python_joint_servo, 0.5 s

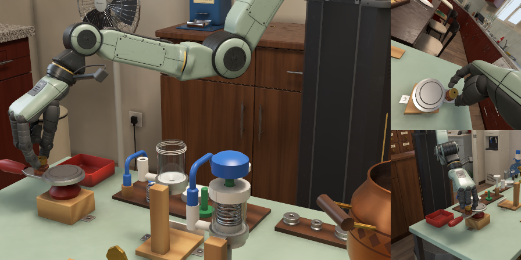R joints 20 28 79 9 -71 -14, 733 -188 118, 0 0 -100, 99 -11 0, 3, tips 0 41 149, 38 74 150, 8 53 84, -14 49 76. Torso joints 650. Camera 1268 853 563, -65 -69 -33, -73 69 0
arm.servo_j([0.352, 0.490, 1.378, 0.156, -1.237, -0.247])
arm.gripper.move(0.003)
arm.move_thumb(0.000, 0.041, 0.149)
arm.move_index(0.038, 0.074, 0.150)
arm.move_middle(0.008, 0.053, 0.084)
arm.move_ring(-0.014, 0.049, 0.076)
torso.move(0.650)

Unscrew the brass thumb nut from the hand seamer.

arm.move_thumb(0.020, 0.044, 0.147)
arm.move_index(0.022, 0.071, 0.148)
